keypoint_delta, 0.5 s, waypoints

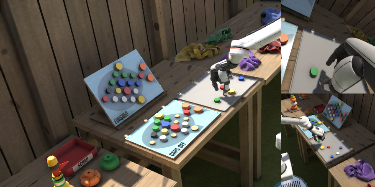R 269 884 1556, -1 100 0, -42 0 91, 28, tips 21 32 177, 22 101 178, 9 61 105, -14 57 94, -30 55 85. Base. Camera 1764, -8 47 88, 99 16 0

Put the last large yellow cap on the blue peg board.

R559514551505500498497500504t500500500i500500500m500501500r500500499l501500500 B500500500
